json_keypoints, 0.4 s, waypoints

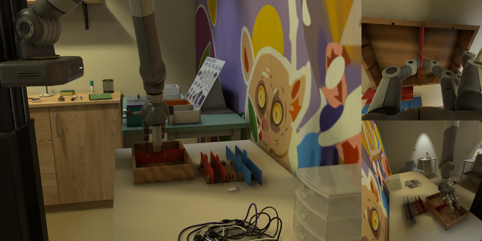R 444 6 80, -1 14 -99, -17 97 14, 0, tips 0 -12 175, 30 94 176, 0 9 177, -30 100 175. Camera 562 -1250 482, -2 97 -24, 100 2 -2
{"arm": {"points": [445.6, -11.0, 199.2, 446.0, -4.1, 79.0, 442.5, 15.4, 81.8], "thumb": [0.0, -11.5, 174.8], "index": [30.3, 94.5, 176.1], "middle": [0.0, 8.7, 177.5], "ring": [-30.3, 100.2, 174.5]}}

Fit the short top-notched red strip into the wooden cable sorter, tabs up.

{"arm": {"points": [445.6, -11.1, 189.1, 446.1, -4.2, 68.9, 442.6, 15.3, 71.6], "thumb": [0.0, 12.7, 161.1], "index": [30.3, 94.6, 176.0], "middle": [0.0, -29.4, 152.4], "ring": [-30.3, 99.8, 174.7]}}
